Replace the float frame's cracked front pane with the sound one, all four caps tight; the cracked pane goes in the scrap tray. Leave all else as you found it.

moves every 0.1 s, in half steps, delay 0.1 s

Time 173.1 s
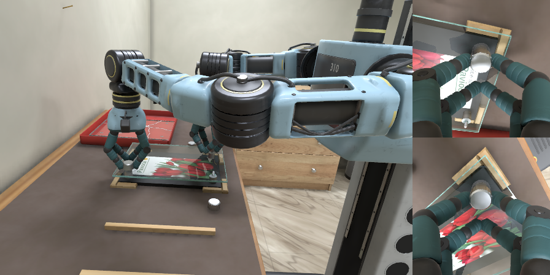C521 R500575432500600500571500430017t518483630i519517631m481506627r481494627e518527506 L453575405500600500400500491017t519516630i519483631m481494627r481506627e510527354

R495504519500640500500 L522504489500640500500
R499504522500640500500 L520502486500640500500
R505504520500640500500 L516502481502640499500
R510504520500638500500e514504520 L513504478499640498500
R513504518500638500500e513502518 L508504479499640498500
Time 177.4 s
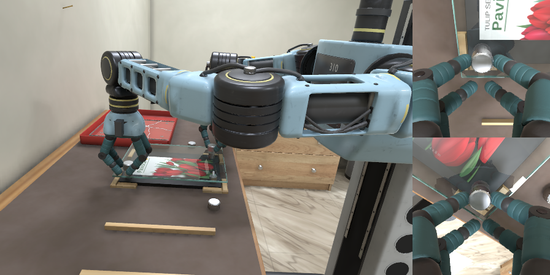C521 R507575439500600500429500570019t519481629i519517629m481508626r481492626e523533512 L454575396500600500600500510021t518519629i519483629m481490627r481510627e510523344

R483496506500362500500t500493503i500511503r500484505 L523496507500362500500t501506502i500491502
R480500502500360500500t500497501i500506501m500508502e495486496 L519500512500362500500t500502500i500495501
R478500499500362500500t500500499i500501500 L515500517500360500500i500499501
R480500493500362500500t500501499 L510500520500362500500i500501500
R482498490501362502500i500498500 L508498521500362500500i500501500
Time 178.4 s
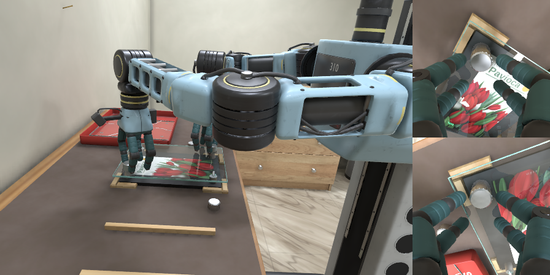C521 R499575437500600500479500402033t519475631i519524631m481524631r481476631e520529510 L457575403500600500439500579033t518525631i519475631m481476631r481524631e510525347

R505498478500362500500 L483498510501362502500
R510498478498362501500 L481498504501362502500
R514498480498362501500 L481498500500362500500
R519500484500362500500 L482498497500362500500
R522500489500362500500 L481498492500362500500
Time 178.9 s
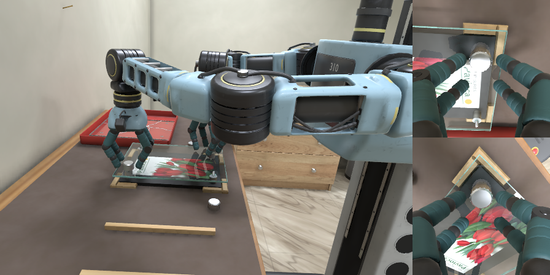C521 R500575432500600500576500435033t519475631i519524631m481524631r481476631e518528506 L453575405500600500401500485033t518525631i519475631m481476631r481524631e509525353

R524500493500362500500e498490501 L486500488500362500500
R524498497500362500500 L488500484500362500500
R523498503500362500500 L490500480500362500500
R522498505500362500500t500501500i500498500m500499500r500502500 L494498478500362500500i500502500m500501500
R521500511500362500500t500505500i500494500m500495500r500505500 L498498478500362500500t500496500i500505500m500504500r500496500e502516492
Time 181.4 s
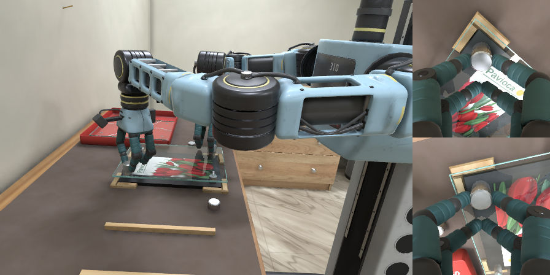C521 R499575437500600500471500404018t519483630i519517631m481506627r481494627e520529509 L458575403500600500446500584019t518518630i519483631m481494627r481507627e510525348

R515496517500638500500 L504498476500638500500
R517496513500638500500 L500498477500638500500
R522498510500638500500 L496498477500638500500
R524498504500638500500 L490498480500638500500
R523498500500640500500e504506502 L487498482500638500500
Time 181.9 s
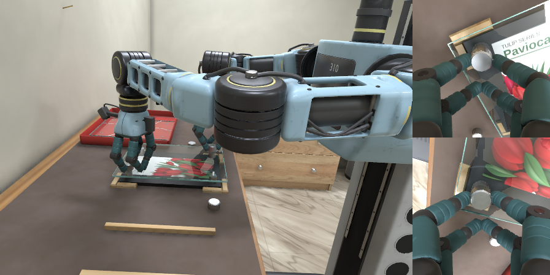C521 R503575440499600500402499479018t519483630i519517631m481506627r481494627e523530513 L458575398500600500547500588019t518518630i519483631m481494627r481507627e510524343

R523498496499640498500e501502502 L485498486498640501500
R523498491499638498500e498504497 L482498490498640501500
R521498488500638500500 L481498495500638500500
R517496483500638500500t500510496i500481492m500494497 L481498500500638500500t500489496i500519492m500506497
R512496486500608500500t500505499i500491497m500497499r500503499 L485498502501608502500t500494498i500509497m500503499r500497499
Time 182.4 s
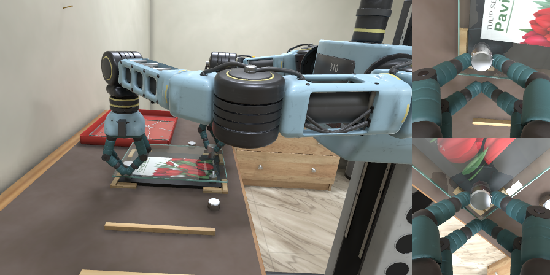C521 R507575439500600500435500576018t519483630i519517631m481506627r481494627e523532513 L454575396501600500600499501019t518518630i519483631m481494627r481507627e510522344

R508496490500562500500t500499500i500501500m500501500r500499500 L492496502501562502500t500501500i500499500m500499500r500501500
R504496495500524500500t500498500i500502500m500502500r500498500 L500496500501524502500t500502500i500497500m500498500r500502500
Rt500496500i500504500m500504500r500496500 L502498499500506500500t500504500i500496500m500496500r500504500
Rt500493500i500506500m500511502r500489502 Lt500506500i500494500m500489502r500510502
Ri500506500m500513503r500487503 Lm500487503r500512503
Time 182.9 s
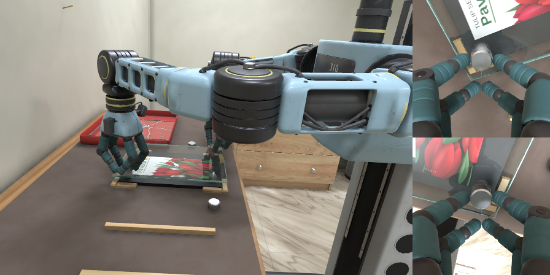C521 R508575437500600500468500595025t519479631i519521631m481509628r481492627e522533511 L452575396500600500593500463026t518521631i519479631m481492627r481509627e510522346

Rt500498500i500503500m500512503r500487503 Lt500502500m500487503r500512503
Rm500508502r500491502 Lm500491502r500509502
Rm500505501r500494501
Lm500497501
Lm500498501r500502501
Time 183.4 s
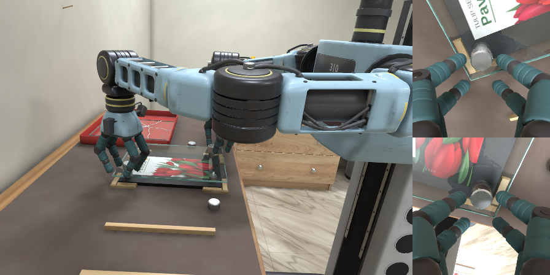C521 R508575437500600500468500595033t519476631i519525631m481523631r481477631e522533511 L452575396500600500593500463033t518525631i519475631m481477630r481523630e510522346

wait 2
R497500507500452500500 L511498498500452500500
R494500513500406500500 L519498496500406500500
R489500516500372500500 L522500498500372500500
R486500515500364500500 L524500502500364500500
R483498510500362500500e502486508 L523498507500362500500
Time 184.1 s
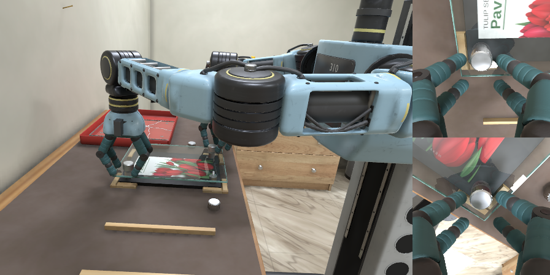C521 R507575439500600500430500571032t519476631i519525631m481524631r481476631e523533512 L454575396500600500600500507033t518525631i519475631m481476631r481524631e510522344

R481498507500362500500e499486503 L521498511500362500500
R479498501500362500500e497486499 L515498514500362500500e499516505
R481500495500362500500e494490494 L513500518500362500500e499514510
R482500490500362500500 L510500520500360500500e499512517
R484500489500362500500 L506498522500360500500
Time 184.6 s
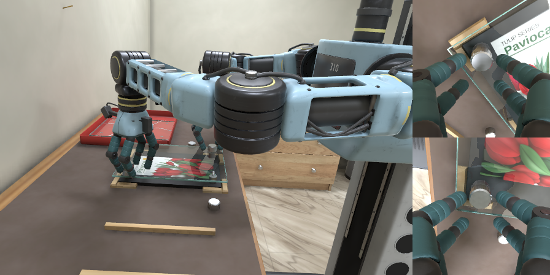C521 R502575440500600500404500473032t519476631i519525631m481524631r481476631e523530513 L458575399500600500542500591033t518525631i519475631m481476631r481524631e510524343

R486498485500362500500 L502498522500362500500
R489498481500362500500 L496498521500362500500
R494498478500362500500 L491500517500362500500
R498498478500362500500 L488500514500362500500
R503498477500362500500e487490482 L486500511500362500500
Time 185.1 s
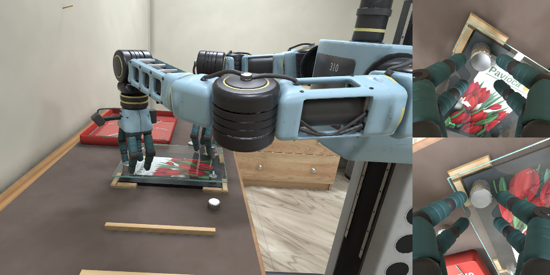C521 R499575437500600500477500403032t519476631i519525631m481524631r481476631e520529509 L457575404500600500440500580033t518525631i519475631m481476631r481524631e510525348

R508500479498362501500e490488487 L484498508500362500500
R514500480498362501500 L481498504498362501500
R517498483500362500500 L481498500498362501500
R520498486500362500500 L481498495499362503500
R522498489500362500500 L482498490501362502500
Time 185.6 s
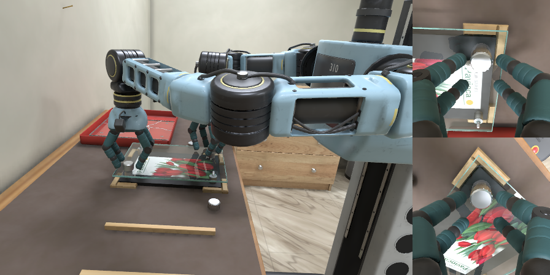C521 R500575432500600500574500433032t519476631i519525631m481524631r481476631e518527506 L453575405501600500401501486033t518525631i519475631m481476631r481524631e509525354

R523500496500362500500 L485498486501362502500
R523500500500362500500 L488498484500362500500
R524500504500362500500e503490505 L493500481500362500500
R521498508500362500500t500504501i500495500m500495501r500504501 L497500479500362500500t500496501i500506500m500505500r500495500
R519498512500362500500m500495501 L502498476500362500500
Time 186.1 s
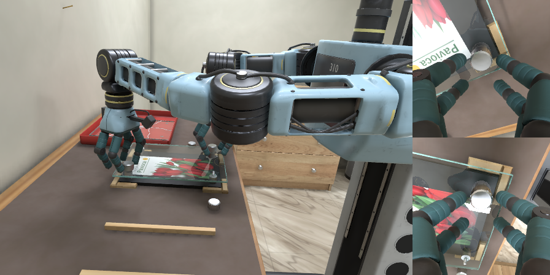C521 R505575431500600500595500533032t519476631i519525631m481524631r481476631e518527506 L449575402500600500464500407033t518525631i519475631m481476631r481524631e510526355

R517498513500370500500t500504500i500495500m500495500r500504500 L505498478500370500500t500495500m500505500r500495500
R511498510500408500500t500505500i500495500m500496500r500505500 L504500484500410500500
R505498504500462500500t500505499i500494498m500493498r500506498 L503500493500462500500t500495498i500507498m500506498r500494498
R497500495500534500500t500508497i500487496m500487495r500513496 L500498504500534500500t500492497i500514495m500513495r500488495
R493500488500590500500t500512495i500481492m500481492r500518493 L499498514500590500500t500487495i500520491m500519492r500481492
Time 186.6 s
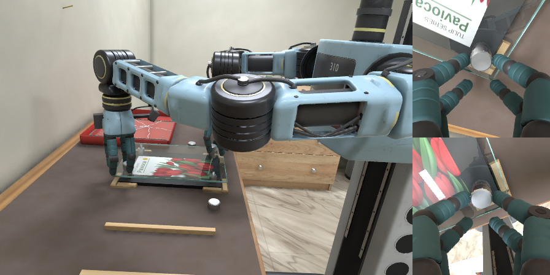C521 R508575434500600500541500591022t519481631i519519631m481517631r481482631e519525509 L449575399500600500543500410022t518519631i519481631m481482631r481519631e510527352

R486500485500624500500t500512495i500480492e491504485 L502498520500624500500i500519492
R485498486501636502500t500513495i500479491m500489495r500511495e490500483 L505498520500636500500t500488496i500520492m500510496r500490496
R482496490501638502500t500512496i500480492m500492497e492498486 L510496520500638500500
R481496495501638502500m500493497r500507497 L513496518501640502500
R481496500500638500500t500511496i500481492 L518496515500638500500
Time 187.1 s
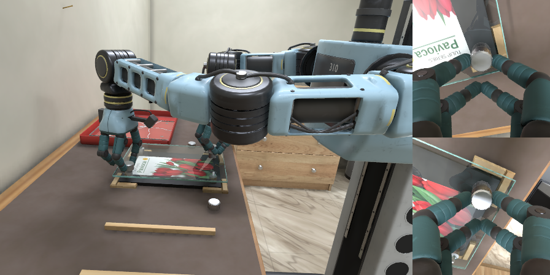C521 R505575431500600500596500528018t519484630i519518631m481505627r481493627e518526506 L449575403500600500460500408019t518518630i519483631m481494626r481506626e509525355

R481498504500638500500t500510497i500482494m500495498r500506498 L521498511500638500500
R484498508500638500500t500508498i500485495m500497499r500504499 L523498507500638500500
R484498512501638502500i500486495m500498499r500502499 L525498503500638500500
R488498514501638502500t500506498i500489496m500501500r500499500e505500509 L526496496500638500500
R490498518500638500500t500505499i500492497m500503501r500497501 L524498493500638500500
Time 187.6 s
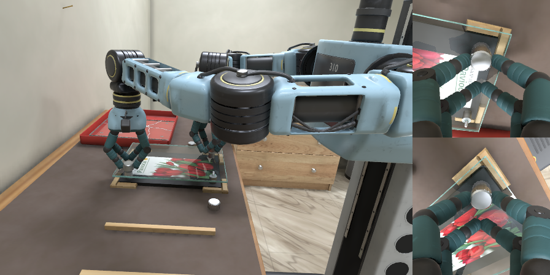C521 R500575433500600500571500430018t518483631i519518631m481506627r481493628e518528506 L453575406500600500400500491019t518517630i519482631m481494626r481506626e509525353

R495498519500638500500t500503499i500493498m500504502r500496501 L522498489500638500500
R501498521500638500500t500503499i500495498m500505502r500495502 L519498484499638498500
R505498520500638500500t500502499i500495499m500505502 L516496481500638500500
R510498520500638500500r500496501e512502516 L513496478500638500500
R513498518500640500500t500505499i500492498m500499500r500501500 L507498477500638500500
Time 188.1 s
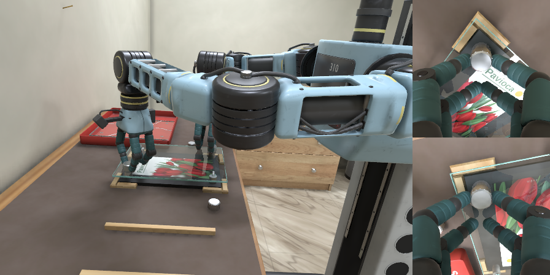C521 R499575437500600500473500404020t518482631i519518631m481510629r481488629e521529510 L458575403500600500444500583019t518517630i519482631m481494626r481506626e510524347

R517498513500638500500t500507498i500488496m500494498r500506498 L503498477500638500500
R521498511500638500500t500510497i500485494m500491496r500510496 L497496476500638500500
R523498507500638500500t500508497i500487495m500494497r500506497 L494496478500638500500
R524498502500638500500t500506498i500491497m500500499r500500499e505506504 L489498481500638500500
R524498497500640500500t500504498i499493497m500503501r500496501e502504503 L485498483500638500500
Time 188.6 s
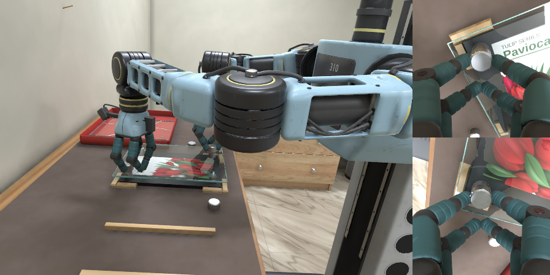C521 R503575440500600500403500477018t518483631i519517631m481506628r481493628e523531513 L458575398500600500546500589019t518518630i519482631m481494626r481506626e510523343

R522498494500638500500t501503499i499494498m500505502r500495502 L483498487501638502500
R522498489499638498500i499495498 L480496491501640502500
R519498484500638500500t500506498i499490497m500499500r500501500 L479496496501640502500
R515498482500632500500i499491497m500496499r500504499 L482496501499630503500t500491497i500515494m500505498r500495498
R509498488500592500500t500502499i500497499m500498499r500502499 L488496503499590503500t500497499i500505498m500502499r500498499
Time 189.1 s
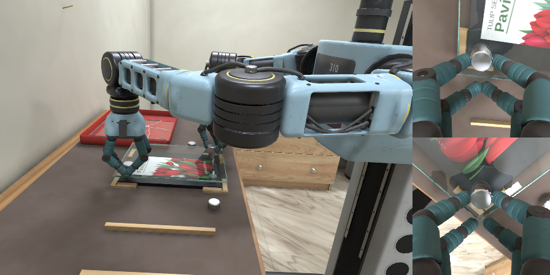C521 R507575439500600500433500574020t519482631i519518631m481510629r481488629e523532512 L454575396501600500600499503019t518518630i519483631m481494626r481506626e510522344

R505498492t500498500i500501500m500502500r500498500 L496496500500546500500t500501500i500499500m500499500r500501500
R503498498500514500500t500496500i500503500m500505500r500495500 Lt500503500i500497500m500497500r500503500
Rt500495500i500505500m500507501r500493501 Lt500505500i500495500m500495500r500505500
Rt500494500i500507500m500512502r500490502 Lt500506500i500494500m500488502r500511502
Rt500497500i500504500m500511502r500490502 L503500501t500504500i500496500m500487503r500513503
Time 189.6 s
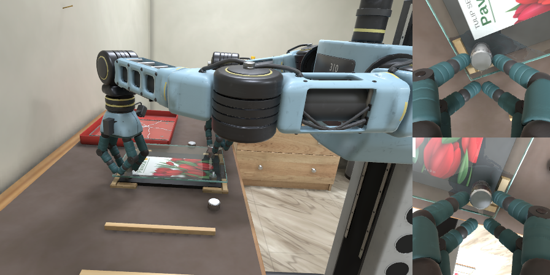C521 R508575437500600500468500595026t518479631i519521631m481512628r481487629e522534511 L452575396500600500593500463025t518521630i519479631m481492627r481509627e510522346

Rm500509502 Lm500488504r500511504
Rm500506501r500495501 Lm500492503r500508503
hold
Lt500500501m500497501r500503501
Rr500499500 Lm500498500
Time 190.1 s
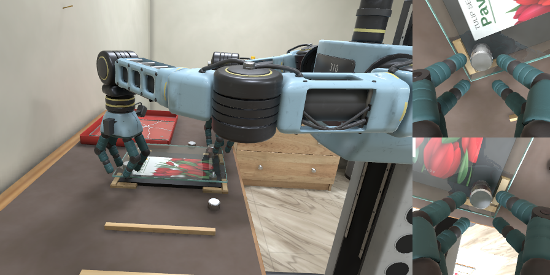C521 R508575437500600500468500595033t518475631i519525631m481523631r481477631e522534511 L452575396500600500593500463033t518525630i519476631m481477631r481523631e510522346

hold
hold
R497498507500452500500 L510498497500452500500
R494500513500406500500e505486513 L517500497500406500500
R489500516498372501500e507482512 L522500498500372500500
R485498514498364501500 L524498502500364500500e503514486
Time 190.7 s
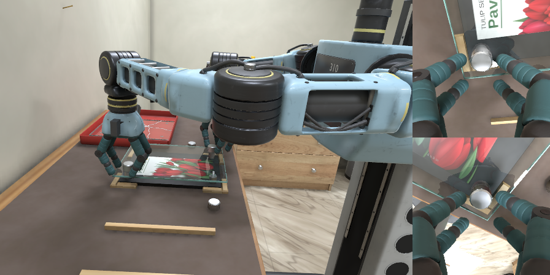C521 R507575439500600500438500578033t518475631i519525631m481524631r481476631e523533512 L453575396500600500600500497033t518525631i519476631m481476631r481524631e510522345

R482498509500362500500 L523498507500362500500
R481500507500362500500 L521498511500362500500
R479500501500362500500 L517500513500362500500
R480498498500362500500 L513498518500362500500
R483498491500362500500e490488492 L510498520500360500500
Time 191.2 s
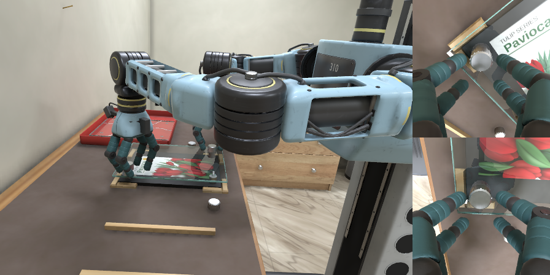C521 R503575440500600500401500484033t518475631i519525631m481524631r481476631e523531513 L458575398500600500551500586033t518525631i519476631m481476631r481524631e510524343

R483498487500362500500 L505498520500360500500
R487498482500360500500 L501500521500362500500
R489498481498360501500 L496500521500362500500
R495500480498362501500 L492500519500362500500
R498500478498362501500 L489498516500362500500
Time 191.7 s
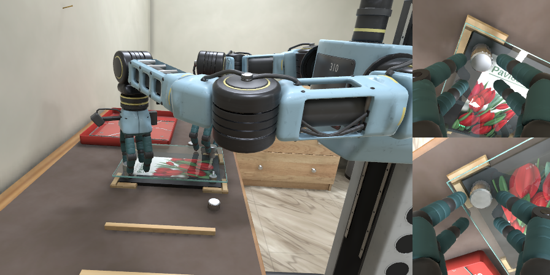C521 R499575437501600500467500406033t518475631i519525631m481524631r481476631e521529510 L458575403500600500449500586033t518525631i519476631m481476631r481524631e510525346

R504498476501362502500e486490480 L486498511500362500500
R507498477501362502500e487488482 L484498508500362500500
R512498481500362500500e490488487 L481498504500362500500
R516500484500362500500 L481498500498362501500
R520500486500362500500 L481498495498362501500
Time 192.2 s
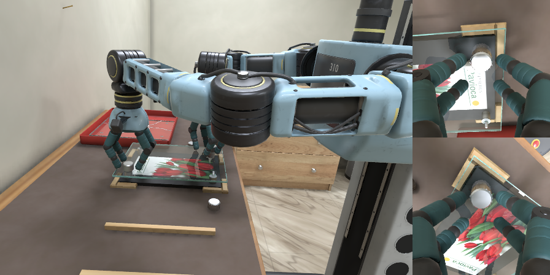C521 R500575433500600500567500426033t518475631i519525631m481524631r481476631e518527507 L453575405501600500400501497033t518525631i519476631m481476631r481524631e510525353

R522498489500362500500 L482500490500362500500
R525498495500362500500 L485500486501362502500
R525498499500362500500 L487500482501362502500
R524500504500362500500 L492498479500362500500
R521500508500362500500t500504500i500494499m500496500r500504500e505490509 L497498479500362500500t500494500i500505500m500505500r500495500
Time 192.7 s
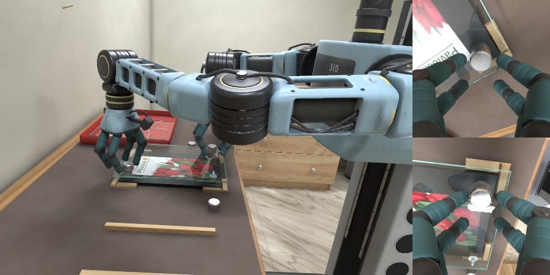C521 R505575431500600500597500523033t518475631i519525631m481524631r481476631e518527506 L449575403500600500455500411033t518525631i519476631m481476631r481524631e509525355

R519500512500362500500 L503498477500362500500
R515498514500370500500t500504500i500495500m500496500r500504500 L504498479500370500500t500494500i500505500r500495500
R511498510500410500500t500504500i500496500m500496500r500504500 L504498484500410500500t500496500i500505500m500505500r500495500
R505498504500462500500t500504500i500497500m500496500r500504500 L503500493500462500500t500496499i500504499m500504499r500495499
R497498495500534500500t500503499i500494498m500495499r500505499 L503500505500534500500t500492497i500511496m500510497r500489496
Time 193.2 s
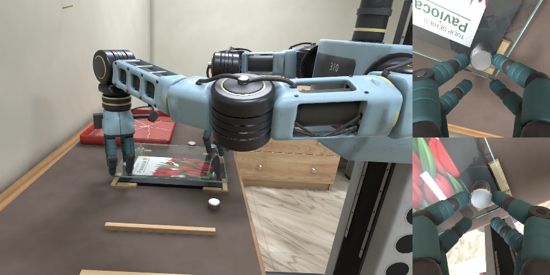C521 R508575434500600500542500591023t518481631i519519631m481519631r481481631e519525509 L449575399500600500542500409022t518519632i519481631m481481631r481518631e510527352

R493500488500590500500t500507497i500487495m500489496r500511496 L501500513500590500500t501488495i500516493m500515494r500485493
R486500485500624500500t500511495i500480492m500483493r500517493 L501498521500624500500t501488495i500518493m500514494r500486494
R485500486500636500500r500514494e491500485 L504498523500636500500t500488495i500519492m500511495r500489495
R482498490500638500500t500511497i500479492m500489496r500510496 L511498522500640500500i500518493r500494498
R481498495501638502500m500494498 L516498519500640500500m500505498
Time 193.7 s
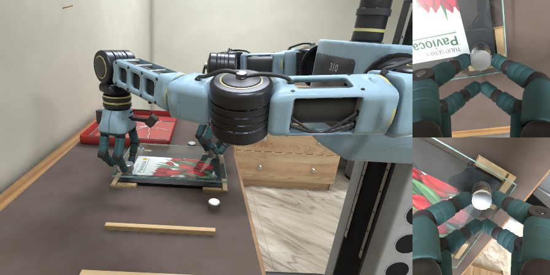C521 R505575431500600500592500538018t518483630i519518631m481506626r481494626e518526507 L449575402500600500471500404019t519517630i519482630m481493627r481505626e510525355

R481498500501638502500 L519496516500640500500
R481498504500638500500i500480492m500494497 L522498513500640500500
R482498509500638500500 L526498508500640500500
R484498512500638500500i500482493m500495498r500505498 L525498503500640500500e502508485
R488498514501638502500t500510496m500496498r500504498 L526496496500640500500
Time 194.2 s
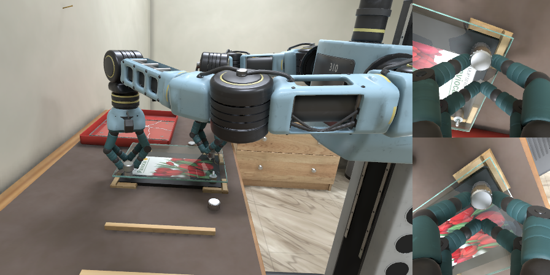C521 R501575432500600500578500438018t518483630i519518631m481506627r481494627e518528506 L453576406500600500402500480019t518517630i519482630m481493627r481505627e509525354

R491498517501638502500t500509497i500483494m500497499r500503499e507500512 L525498492500640500500
R495498519500638500500t500508497i500484494m500498499e509500515 L522498487500638500500
R499498522500638500500r500502499e511498519 L520498483500638500500
R505498520500638500500i500485494 L515496479500638500500
R509498518500638500500i500484494 L512496477500638500500
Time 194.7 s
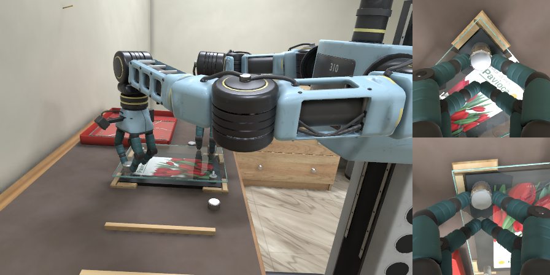C521 R499575437500600500483500401019t518483630i519518631m481506627r481493627e520528509 L457576404500600500435500576019t518517630i519482630m481493627r481505627e510526349

R512498516500638500500i500483493m500496498r500504498 L506498475500638500500
R515498514500638500500t500510497i500482493r500505498 L502498476500640500500
R521498511500640500500t500511496i500481492m500494497r500506497 L497498476500640500500
R523498507500640500500t500512496 L493498476500638500500
R523498503499638498500e506504506 L488498479501638502500
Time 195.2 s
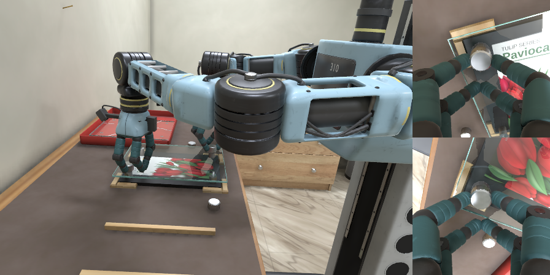C521 R502575440499600500406499467019t518482631i519517631m481506627r481494627e523530512 L458576399500600500536500593019t518517630i519482630m481493627r481505627e510525343

R522498498499638498500t501511496m500495498r500505498e503504501 L484496484501638502500
R522498494500638500500i500482493e499504498 L481496488501638502500
R522498489500638500500 L479496492500638500500
R519498484500638500500 L479498496500640500500
R516498484500630500500t500508497i500487495m500497498r500503498 L480498502501632502500t500491497i500514495m500504498r500496498
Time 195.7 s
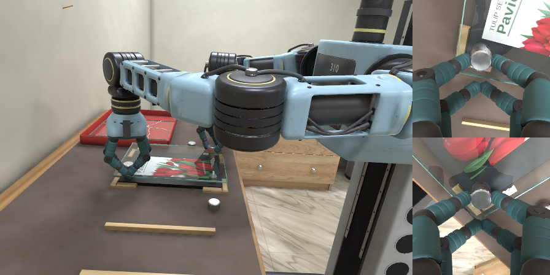C521 R507575439500600500426500567018t519483630i519517631m481506627r481494627e523532513 L454576396501600500599499514019t518517630i519482630m481493627r481505627e510523343

R511498487500592500500t500502499i500495498m500499499r500501499 L486496504501592502500t500497499i500505498m500501499r500499499
Rt500499500i500501500m500501500r500499500 Lt500501500i500499500m500499500r500501500
Rt500497500i500503500m500503500r500497500 Lt500503500i500497500m500497500r500503500
Rt500495500i500505500m500505501r500495501 Lt500505500i500495500m500495501r500505501
Rt500493500i500506499m500512502r500488502 Lt500507500i500493500m500489502r500513502
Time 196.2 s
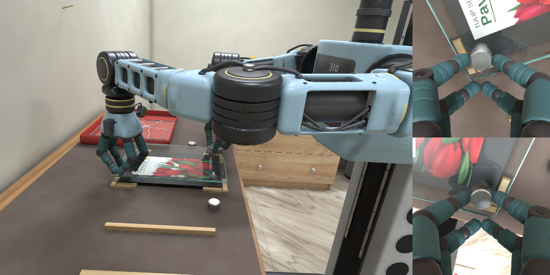C521 R508575437500600500468500595024t519480631i519520631m481508627r481492627e522534511 L452575396500600500593500464024t518520631i519480631m481491627r481507627e510522346

R502500499500500500500t500496500i500504500m500513503r500487503 L502500499500500500500t500505500i500496500m500488503r500514503
Rm500512503r500488503 Lt501502500m500489503r500513503
Rm500508502
Lm500496501
Rr500497501 Lm500497501r500503501
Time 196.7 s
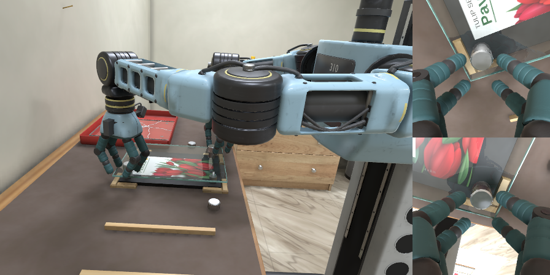C521 R508575437500600500468500595033t519475631i519525631m481522630r481478630e522534511 L452576396500600500593500464034t519525631i519475631m481478630r481522630e510522346

hold
hold
R497498507500452500500 L511498498500452500500
R492498514500404500500m500501500 L520498498500404500500
R489498516500370500500e507484515 L525498499500370500500
R485498514500362500500e504484511 L524498502500362500500
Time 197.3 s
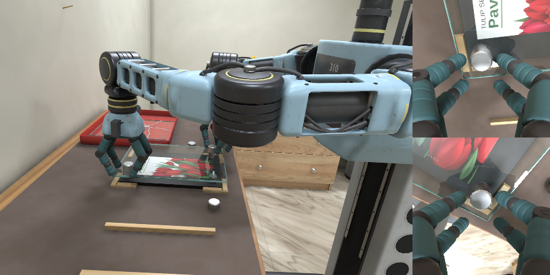C521 R507575439500600500437500578033t519475631i519525631m481524631r481476631e523533512 L454575396500600500600500498033t519525631i519475631m481476631r481524631e510522345

R482498509500358500500e502484511 L523498507500358500500
R481500507500358500500 L521500511500358500500
R479500501500358500500 L516500516500358500500
R479498496500358500500 L513500518500358500500
R480498491500358500500 L510498520500358500500
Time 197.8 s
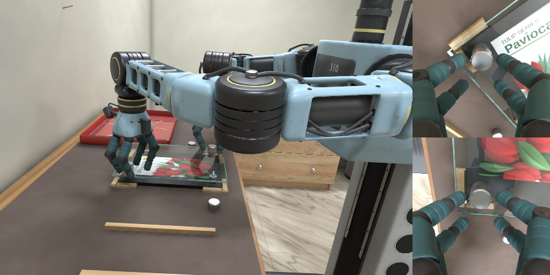C521 R503575440500600500402500480033t519475631i519525631m481524631r481476631e523530513 L458575398500600500548500588033t519525631i519475631m481476631r481524631e510524342

R483498487500360500500 L505498520500358500500
R487500482498360501500e487490482 L499498522500360500500
R490500480498358501500e487490482 L495498522500360500500
R497498479500358500500e486492480 L491498520500360500500
R500498477500358500500e486492480 L488500514500358500500
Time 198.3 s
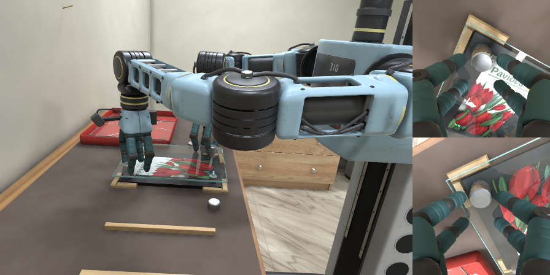C521 R499575437500600500472500404033t519475631i519525631m481524631r481476631e521529510 L457575403500600500445500583033t519525631i519475631m481476631r481524631e510524347

R505498478500360500500 L483500510501358502500
R508498479498360501500 L481498507501358502500
R514500480500360500500 L480498502500360500500
R517500483500358500500 L480498498500360500500
R521500488500358500500 L481500492500360500500e500510523
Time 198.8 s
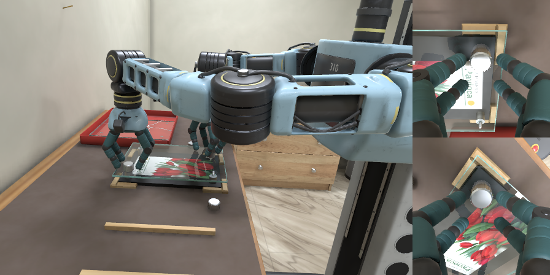C521 R500575432500600500572500431033t519475631i519525631m481524631r481476631e518528506 L453575405500600500401500489033t519525631i519475631m481476631r481524631e509525353

R524498493500358500500 L483500487498358501500e501510518
R524498497498360501500e501488506 L488500484500358500500
R524498502500360500500t500504500i500495500m500496500r500505500 L490498480500358500500t500496500i500504500m500505500r500495500
R524498504500360500500 L494498478500360500500
R521500508500366500500i500495500r500505500 L497498479500368500500m500505500
